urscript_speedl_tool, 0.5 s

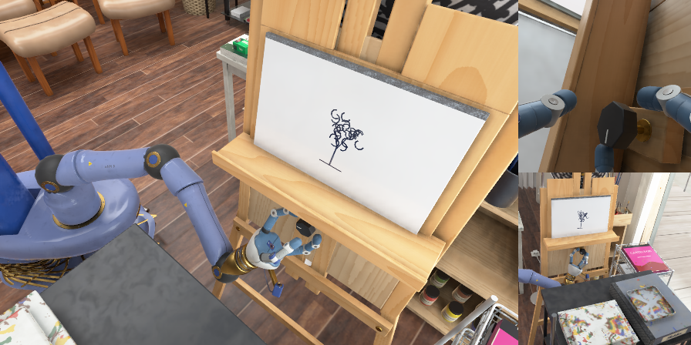R 88 592 388, 65 -76 -9, 43 27 86, 58, tips 0 -35 146, 34 19 146, -33 18 147. Camera 1396, 0 73 68, 100 0 0

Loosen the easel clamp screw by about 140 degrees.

speedl(in_tool([-0.001, 0.005, 0.003, -0.01, 1.21, 0.43]), a=5)
rq_move(155)
set_thumb([0.000, 0.001, 0.000])
set_index([-0.006, -0.002, 0.000])
set_middle([0.007, -0.003, 0.001])
